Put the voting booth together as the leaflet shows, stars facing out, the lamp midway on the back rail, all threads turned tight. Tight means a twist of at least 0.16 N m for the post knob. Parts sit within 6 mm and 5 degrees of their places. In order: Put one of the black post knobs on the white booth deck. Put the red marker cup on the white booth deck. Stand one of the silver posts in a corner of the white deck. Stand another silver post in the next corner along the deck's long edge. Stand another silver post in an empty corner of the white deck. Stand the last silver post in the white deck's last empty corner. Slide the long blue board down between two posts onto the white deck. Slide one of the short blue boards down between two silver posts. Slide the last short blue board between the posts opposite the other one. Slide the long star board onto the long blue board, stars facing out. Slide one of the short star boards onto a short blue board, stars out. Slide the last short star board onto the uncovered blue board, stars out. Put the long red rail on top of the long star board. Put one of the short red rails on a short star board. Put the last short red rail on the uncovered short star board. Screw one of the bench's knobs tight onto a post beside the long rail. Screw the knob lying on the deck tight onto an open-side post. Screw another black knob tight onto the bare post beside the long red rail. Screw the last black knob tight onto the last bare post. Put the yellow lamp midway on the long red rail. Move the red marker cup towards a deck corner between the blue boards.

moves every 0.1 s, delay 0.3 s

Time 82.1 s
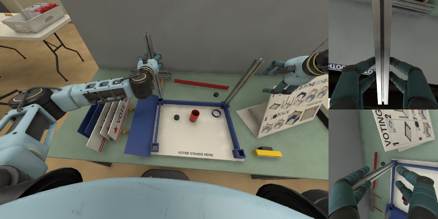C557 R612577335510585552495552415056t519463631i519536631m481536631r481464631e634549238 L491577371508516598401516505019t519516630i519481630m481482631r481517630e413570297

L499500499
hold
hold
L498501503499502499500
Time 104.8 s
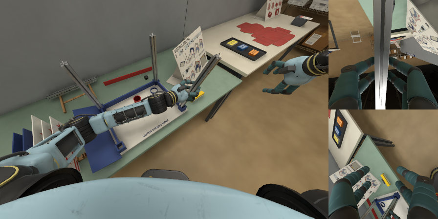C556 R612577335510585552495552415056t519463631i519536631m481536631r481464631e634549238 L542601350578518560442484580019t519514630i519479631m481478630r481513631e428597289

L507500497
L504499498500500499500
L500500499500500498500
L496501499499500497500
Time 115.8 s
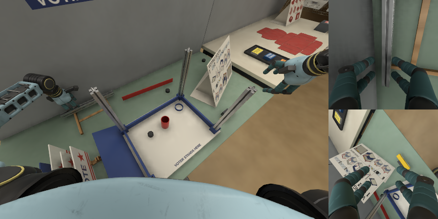C556 R612576335510585552495552415056t519463631i519536631m481536631r481464631e634549238 L368634349483596522557528423035t519525631i519474631m481474631r481526631e383565261

L501520503506500505500
L502528503506501504500
L501528501
L501523500
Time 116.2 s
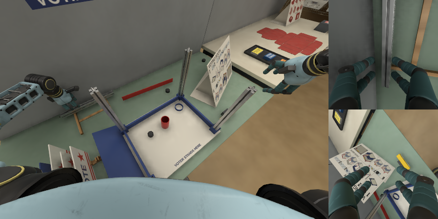C556 R612576335510585552495552415056t519463631i519536631m481536631r481464631e634549238 L368635349482596524557530424035t519525631i519474631m481474631r481526631e383566261

L501518499
L501511498499500499500
L502505497497500498500
L502501497495500497500
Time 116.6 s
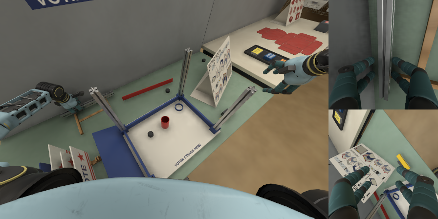C556 R612576335510585552495552415056t519463631i519536631m481536631r481464631e634549238 L369644350480594528556534424035t519525631i519474631m481474631r481526631e384569261

L502500497495500496500
L502499497495500496500
L502499496495500496500
L502499496495500496500
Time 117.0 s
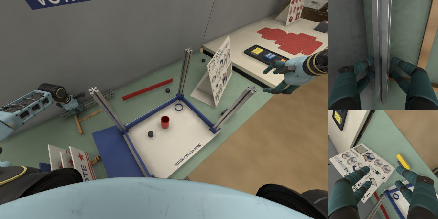C556 R612576335510585552495552415056t519463631i519536631m481536631r481464631e634549238 L369646349482595524557530423035t519525631i519474631m481474631r481526631e385570263

L502500496494500496500
L502499497494500496500
L503499497494500496500
L503500496495500496500
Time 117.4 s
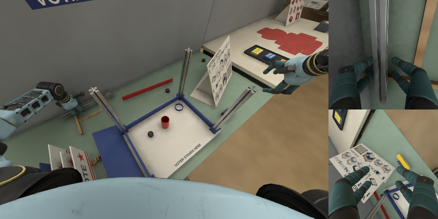C556 R612576335510585552495552415056t519463631i519536631m481536631r481464631e634549238 L370646348486597519558523422035t519525631i519474631m481474631r481526631e386571264

L502499496495500496500
L503500496495500496500
L502500496494500496500
L502500497494500497500
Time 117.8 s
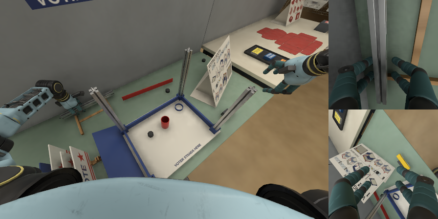C556 R612576335510585552495552415056t519463631i519536631m481536631r481464631e634549238 L371646347491599513559516421036t519525631i519474631m481474631r481526631e387572267

L502499497495500497500
L502500496495500497500
L502499496495500496500
hold
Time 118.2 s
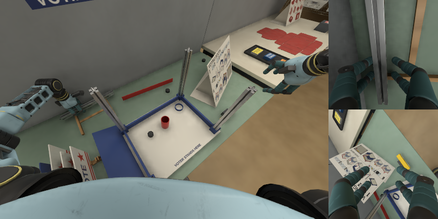C556 R612576335510585552495552415056t519463631i519536631m481536631r481464631e634549238 L371646346495600506559508420036t519525631i519474631m481474631r481526631e389573269

hold
hold
hold
hold
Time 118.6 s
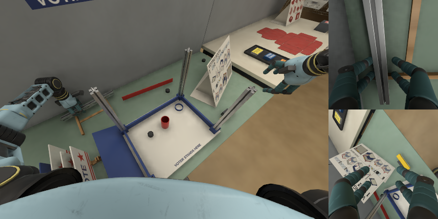C556 R612576335510585552495552415056t519463631i519536631m481536631r481464631e634549238 L372646345499600502559502420036t519525631i519474631m481474631r481526631e390574272

Li500501500
L501499499
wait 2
L501499499
Lt500495500m500505500r500495500
hold
Li500501500m500505500r500495500
Lt500495500m500505500r500495500
Lt500495500m500505500r500495500
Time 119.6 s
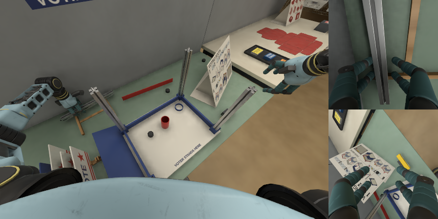C556 R612576335510585552495552415056t519463631i519536631m481536631r481464631e634549238 L372646345499600501559502420035t519525631i519473631m481474631r481526631e391574272

Lm500505500r500495500
Lt500495500m500500499r500499500
Lt500495500m500500499r500501500
hold
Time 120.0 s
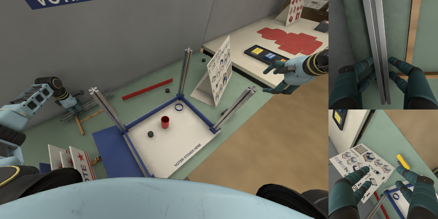C556 R612576335510585552495552415056t519463631i519536631m481536631r481464631e634549238 L372646345499600501559502420028t519518631i519474631m481479631r481520631e391574272

Lt500496498i500510498m500512497r500489497
Lt500485492i500527490m500528488r500473488
Lt500476486i500540479m500541476r500461477
Lt500474484i500541476m500542473r500460473
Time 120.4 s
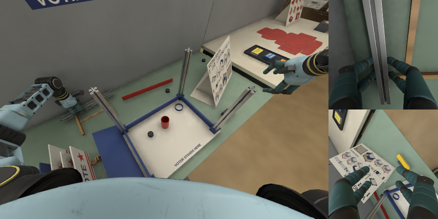C556 R612576335510585552495552415056t519463631i519536631m481536631r481464631e634549238 L372646345499600501559502420024t519514631i519474631m481479631r481520631e390574272

Lt500475485i500540477
L500497499r500461474
L500484499
L501467499t500476486
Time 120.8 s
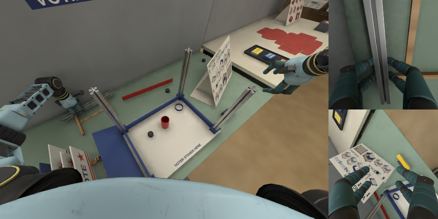C556 R612576335510585552495552415056t519463631i519536631m481536631r481464631e634549238 L372646345499600501559502420018t519512630i519478631m481482631r481516630e390574272

L506449500502507499500
L513439501505515497500
L526433505509525496500
L539432510512531495500
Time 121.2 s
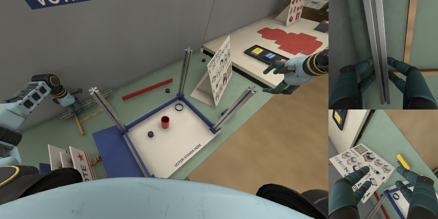C557 R612576335510585552495552415056t519463631i519536631m481536631r481464631e634549238 L372641345499600501559502420018t519512630i519478631m481482631r481516630e390573271

L551434514514535495500
L559438516515537496500
L565442516516537497500
L568445517518537498500
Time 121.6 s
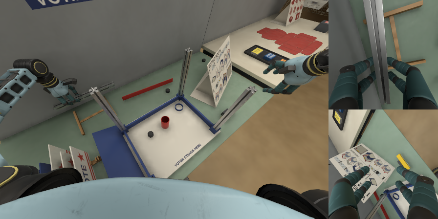C556 R612576335510585552495552415056t519463631i519536631m481536631r481464631e634549238 L381620348503599510537508407018t519512630i519478631m481482631r481516630e385566266

L569448517519536500500e503496509
L570451517520536501500
L571454517521535503500
L571458516523535504500
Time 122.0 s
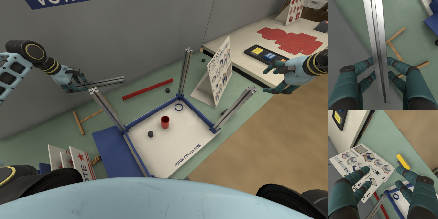C556 R612576335510585552495552415056t519463631i519536631m481536631r481464631e634549238 L401602354512596525498525403018t519512630i519478631m481482631r481516630e384563265

L570461516524534505500
L568463515524533506500
L567466515525532507500
L566468514526531508500
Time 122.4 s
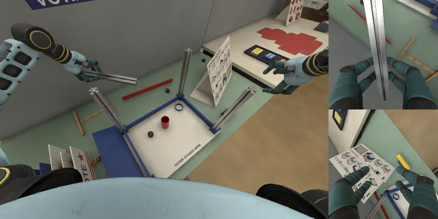C556 R612577335510585552495552415056t519463631i519536631m481536631r481464631e634549238 L423588360521589540461545419018t519512630i519478631m481481631r481516630e386563269

L565471513527529509500
L564473513528528511500
L562477512528527512500
L560479511528525512500e518506520
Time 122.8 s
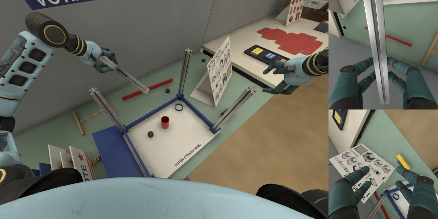C557 R612577335510585552495552415056t519463631i519536631m481536631r481464631e634549238 L445577366529579554433557453018t519512630i519478631m481482631r481516630e390566276

L554483509527522512500e516505517
L547487507525519511500
L536491505520515509500
L526494504515511506500
